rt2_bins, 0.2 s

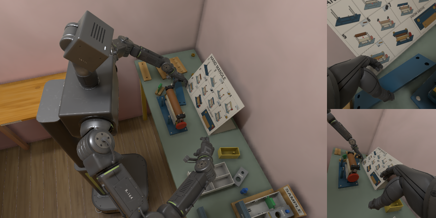R 483 -119 1093, -10 42 -90, 56 77 29, 67, tips 13 0 105, 20 79 106, 5 79 106, -8 34 55, -18 33 50. L 485 418 893, 1 -20 -98, -100 -3 -1, 68, tips 12 1 104, 20 -80 106, 5 -79 105, -8 -34 55, -18 -33 50. Base. Camera 242 -515 2050, 8 54 -83, 99 -10 3

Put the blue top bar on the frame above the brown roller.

0 128 128 128 128 128 128 43 128 128 128 128 128 128 128 128 128 128 128 128 128 128 128 128 128 128 127 128 128 38 128 128 128 128 128 128 128 128 128 128 128 128 128 128 128 128 128 128
